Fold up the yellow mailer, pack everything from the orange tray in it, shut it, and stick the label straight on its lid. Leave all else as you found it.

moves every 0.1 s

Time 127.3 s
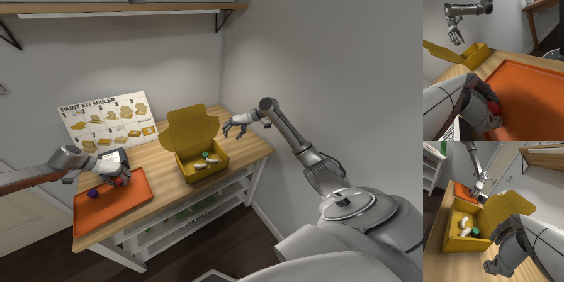C543 R529633401476597503404476511044t514521634i525581636m507581635r489581631e597611321 L392660350499600499404499473028t515473634i525430635m506426636r489431632e368568272

Lt501484495i499504498m500504497
Lt501484495i499506498
Lt501484496i499508498m500508498r500501500
Lt500491498i500504499m500507498r500502500
Lt500492499
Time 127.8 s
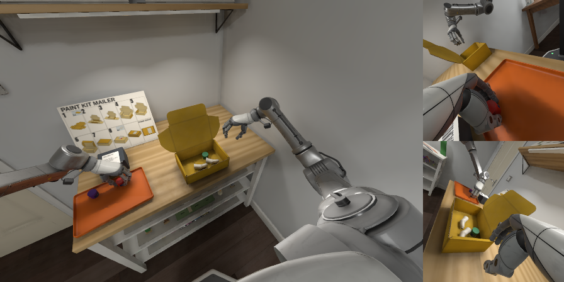C543 R529633401476597503404476511044t514521634i525581636m507581635r489581631e597611321 L392660350499600499404499473026t515470633i525431634m507426635r489431632e368568272

Lt500491498
Lt500490498m500507499r500501500
Lt500489498
L500497498t500489498i499504500
L500485498t500488497i499505499m500508498
L502469499t500489497
L511454500500499500500t500488497e495465500
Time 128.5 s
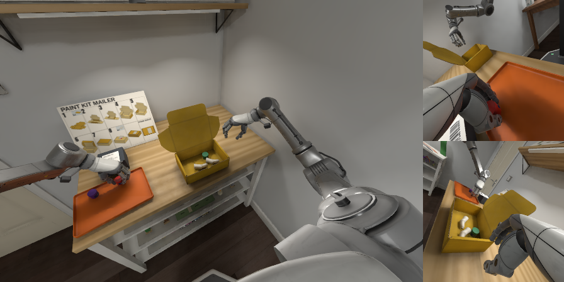C543 R529633401476597503404476511044t514521634i525581636m507581635r489581631e597611321 L392657350499600500404499473025t515470634i525431634m507426636r489433632e367564271

L523450500500495500500t500489497i499504499
L539461500500483500500t500487497i499505499
L551476500500471500500t500485496i499506498
L562485501500465499500t500483495i499507498m499509497
L570489504500464499500t500483495
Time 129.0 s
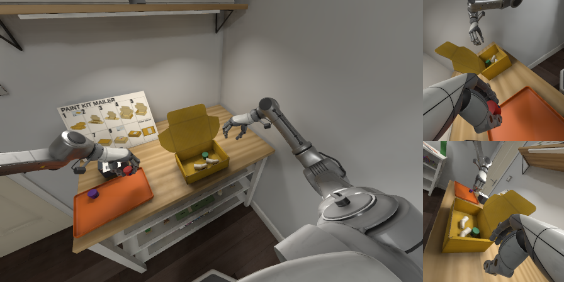C543 R529633401476597503404476511044t514521634i525581636m507581635r489581631e597611321 L413638350498600499419498442025t515470634i524432634m506426636r489433632e365543270

L575492507500464499500t500482495i499508498m500511497r500502500
L575494512501463499500t500482495
L571496519501463500500t500483495
L567497526501462501500t500482495e602464552
L564499531501462501500t500482495e602482542
